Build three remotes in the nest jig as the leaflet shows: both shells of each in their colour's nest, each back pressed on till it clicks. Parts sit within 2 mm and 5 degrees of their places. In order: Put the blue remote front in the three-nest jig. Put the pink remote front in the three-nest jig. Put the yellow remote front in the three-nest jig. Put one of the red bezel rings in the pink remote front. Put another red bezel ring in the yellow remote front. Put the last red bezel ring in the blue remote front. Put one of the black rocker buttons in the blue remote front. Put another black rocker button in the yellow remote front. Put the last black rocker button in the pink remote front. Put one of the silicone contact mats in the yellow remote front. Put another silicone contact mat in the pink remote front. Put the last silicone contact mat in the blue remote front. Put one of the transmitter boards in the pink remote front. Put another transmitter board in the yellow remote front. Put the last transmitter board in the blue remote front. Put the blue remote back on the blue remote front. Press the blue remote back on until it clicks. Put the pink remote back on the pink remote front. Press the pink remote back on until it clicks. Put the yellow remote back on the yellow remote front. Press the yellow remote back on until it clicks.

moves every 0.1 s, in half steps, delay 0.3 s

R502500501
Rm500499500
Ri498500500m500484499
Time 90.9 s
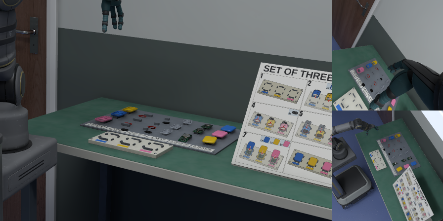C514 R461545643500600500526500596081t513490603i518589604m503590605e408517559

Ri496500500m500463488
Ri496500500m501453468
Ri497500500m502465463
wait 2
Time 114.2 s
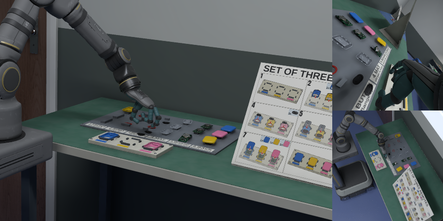C514 R488618652500600500580500441032t513509591i513570592m505537562e411523635

R472504667502490501500
R472502665502492501500
R472504665500492500500
R473508659500492500500
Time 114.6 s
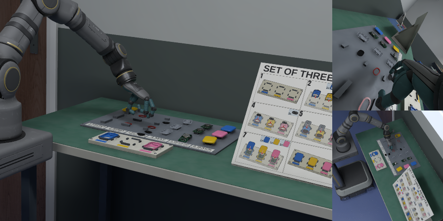C514 R483618679500600499583500444032t513509591i513570592m505537562e411531646

R477512637502492501500
R481516609
R488516568
R494514536
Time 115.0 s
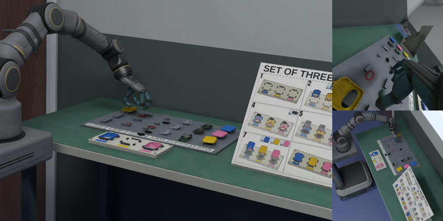C514 R479619705500600499585500448032t513509591i513570592m505537562e412546657

hold
R500504506
hold
hold
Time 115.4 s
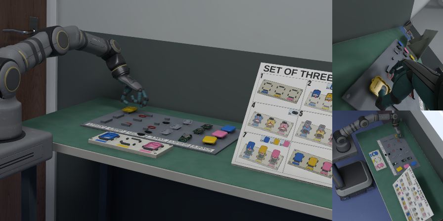C514 R476622719499600499587500450032t513509591i513570592m505537562e415561662

hold
R501494498
R498488499500498500500
R492484499
R486488497500496500500
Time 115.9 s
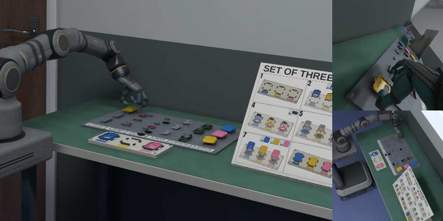C514 R476622720499600500587500450032t513509591i513570592m505537562e415563662

R484500496
R489510496
R494512498
hold
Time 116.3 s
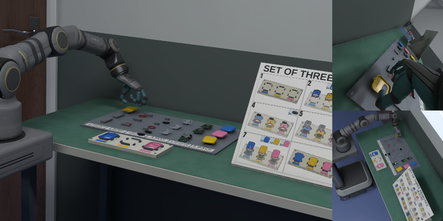C514 R475621720499600500587500451032t513509591i513570592m505537562e414560662

hold
hold
hold
R500508500500498500500
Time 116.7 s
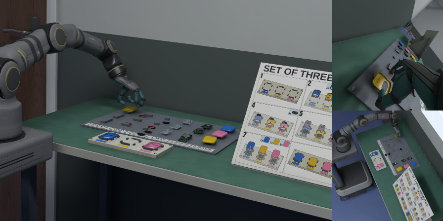C514 R473622719500600500588500452032t513509591i513570592m505537562e413558662

R497516501501496498500
R497520501
R499516502
R500512500
hold
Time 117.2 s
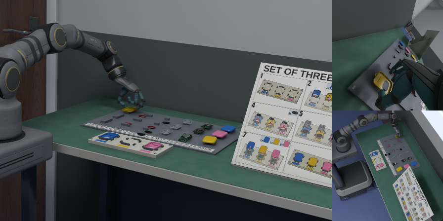C514 R473623719500600500588500452032t513509591i513570592m505537562e413558662

hold
hold
hold
Rt500505500i500495500
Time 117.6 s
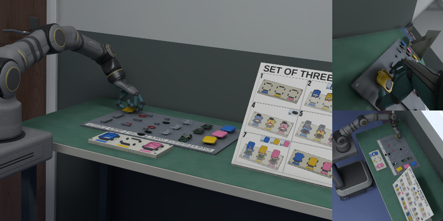C514 R473626720500600500588500453032t513509591i513570592m505537562e412559663

R503498499
Ri500495500
Rt501504500i501495500
Ri501495500
Ri501495500
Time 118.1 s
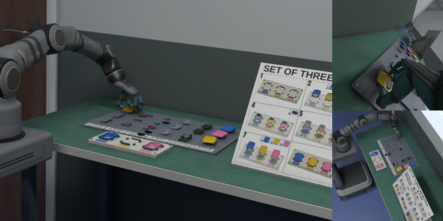C514 R473626720500600500588500453026t513513591i513566592m505537562e412559663

Rt500499499i500498499
Rt499502499i500497499m500500497
hold
Rt500505499i500496499
Rm500500497
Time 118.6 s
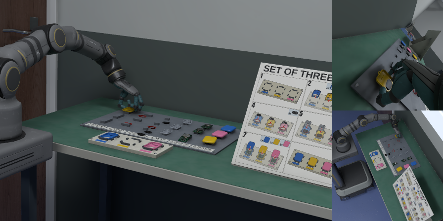C514 R473626720500600500588500453023t514514591i514562592m505537562e412559663

Ri501495499
Rm500500497
Rm500500497
hold
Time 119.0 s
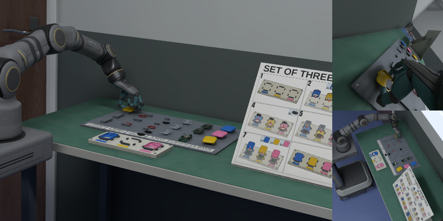C514 R473626720500600500588500453021t513515591i514562592m505537559e412559663

hold
R500492500
R500484500
R500474500
R501468496
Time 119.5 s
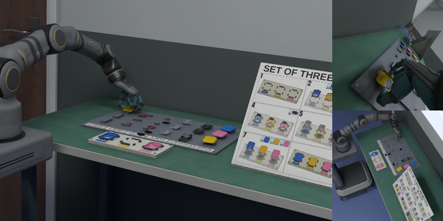C514 R473626720500600500588500453021t513516591i514562592m505537555e412559663

R503468482
R504472461
R506480425
R507488389499502502500e484394447
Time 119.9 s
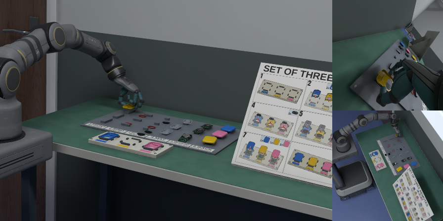C514 R473622720500600500588500453021t513516591i514562592m505537555e412558662

R508494359
R510498343
R510500336499502502500
R509500334497504501500
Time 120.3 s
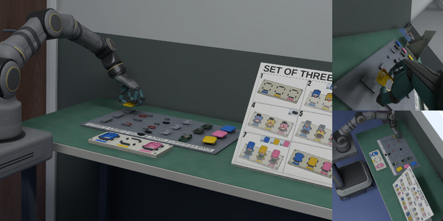C514 R474619710500600500588500453021t513516591i514562592m505537555e410546658

R509500334
R509500334497504501500
R509500334499504502500
R509502334
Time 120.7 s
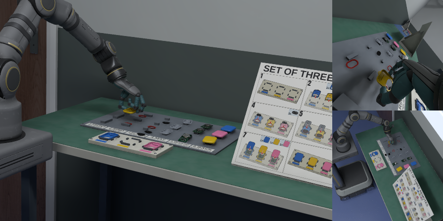C514 R476619689500600500588500453021t513516591i514562592m505537555e407530646

R510506336499504502500
R510512343
R507518365
R505520393
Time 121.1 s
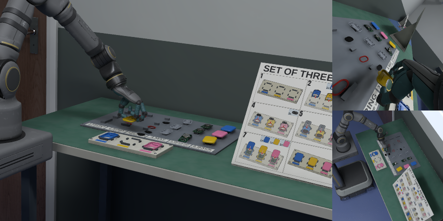C514 R478619659500600500587500451021t513516591i514562592m505537555e405521634

R503520431498502499500
R502516462
hold
hold
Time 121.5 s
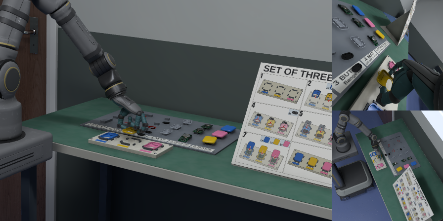C514 R479621636499600500587501450021t513516591i514562592m505537555e405517626

hold
hold
R499508502500498500500
R499514504502496501500
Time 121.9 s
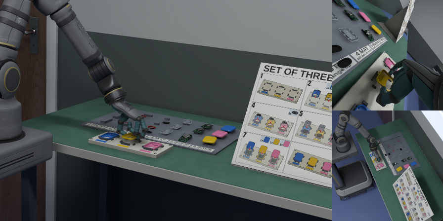C514 R479623631500600499586500449021t513516591i514562592m505537555e406518627

R499518504
R500514504
R501510503
hold
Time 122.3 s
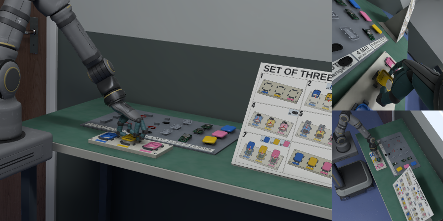C514 R479624632500600500587500450021t513516591i514562592m505537555e406518627

R500502500
hold
hold
hold
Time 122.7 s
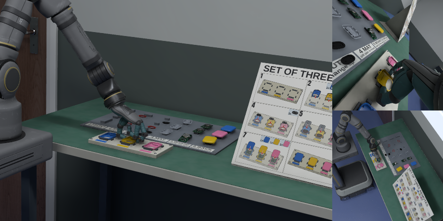C514 R479626632499600500587501451021t513516591i514562592m505537555e407519629

Rt500501500i500497499
Rt501500500i500499500
Rt500499500i500501500
Rt499498500i500502500
Rt499497500i500502500
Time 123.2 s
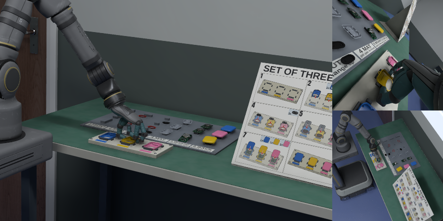C514 R479626632499600500587501451021t513515591i514562592m505537555e407519629

Rt499497500i500503500
Rt499495500i499507499m500500503
Rt499497500i499507499m500500505
Rt500498500m500500505
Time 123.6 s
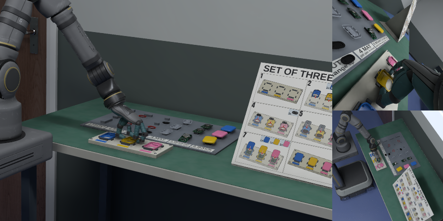C514 R479626632499600500587501451025t513513591i514564592m505537555e407519629

Ri500501500m500500504
R502496501i500499500m500500503
R502488501
R502482501i500499500
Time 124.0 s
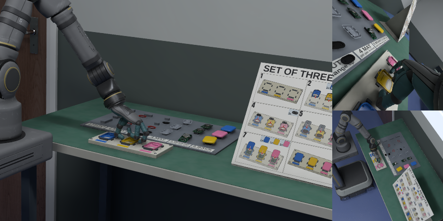C514 R479626632499600500587501451032t512509591i513571591m505537560e407519629

R500482500
R500486500
hold
hold
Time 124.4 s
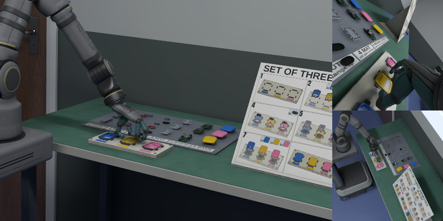C514 R479624632499600500587501451032t512509591i513570591m505537562e406518628

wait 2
R502494501t501505499i500494500
R502488505t502511499i501489500
R508480524500504500500t502512500i502488501
R513476550500508500500t501510500i501488500
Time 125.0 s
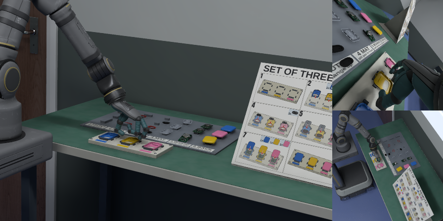C514 R479623632499600500587501451031t512509591i513570591m505537562e406517626

R523480584500512500500i501495500
R529486612500516500500i500495500
R535494632500520500500t500504500
R535500642500522500500t500499499i501494498m500500499
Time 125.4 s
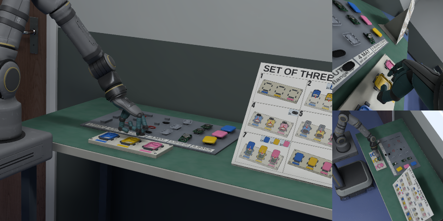C514 R480620635500600500586500449014t514521591i514557592m505537562e405517626

R534506644500522500500t500498500i500499500m500500501
R531512641500520500500t500501500i500499500m500500501e544576575
R528518622500516500500t501507497i501494497m500500499
R522522597502514501500t501501500i500501500m500501500
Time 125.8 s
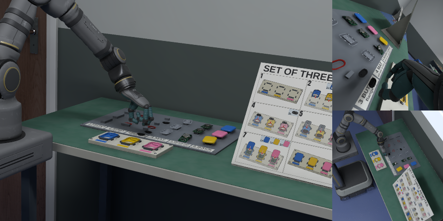C514 R484618651500600500581500442007t514525591i515553592m505537562e409523636

R515520562t500501501m500500501
R507516533m500500501
R503510514
R500504504500500500500
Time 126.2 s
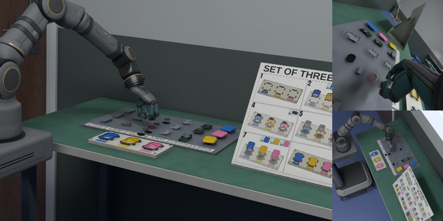C514 R489620672500600499575499433002t515527589i516548590m505537562e415535647

hold
hold
hold
R502512501503500499500
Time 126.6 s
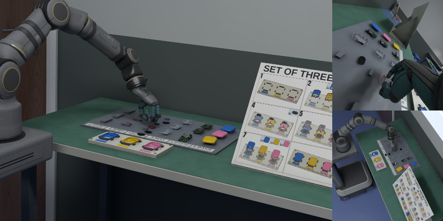C514 R491623678500600500573500431005t514527591i515552591m505537563e417539650

R501524503
R501528503
R501524503
hold
hold
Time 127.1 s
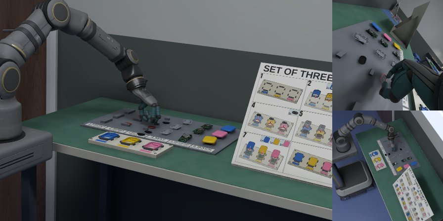C514 R491624678500600500573500431005t514527591i515552591m505537563e417540650

hold
hold
Rt500504499i500497500
Rt500506499i500495500
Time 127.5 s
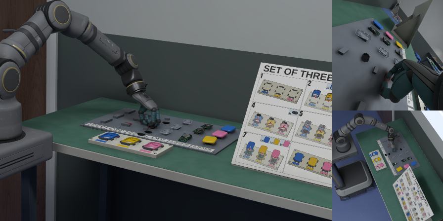C514 R491627679500600500573500431005t514527591i515552591m505537563e418541651

hold
Rt500503500i500495500
Rt500502500i500495500
Rt500502501i501495500
Rt500503500
